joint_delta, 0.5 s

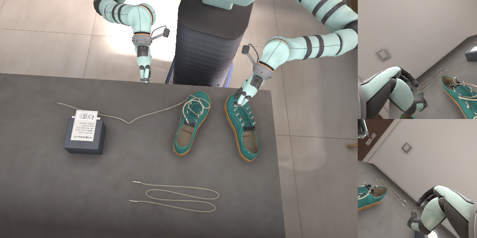R joints 50 45 -23 120 54 -86 70, 573 -136 195, 42 20 -89, 87 19 45, 7, tips 15 25 90, 15 53 92, 6 36 62. L joints 75 74 -59 122 58 -62 102, 567 158 202, 32 -34 -88, -94 1 -34, 7, tips 15 -26 90, 15 -54 92, 5 -36 62. Torso joints 210. Base. Camera 1020 50 1014, -39 -5 -92, -28 96 6

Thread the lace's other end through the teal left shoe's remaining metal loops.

R476518561497587464603500t500500500i500500500m500500499 L500500500500500500500501t500500500i500500500m500500500 B500500500
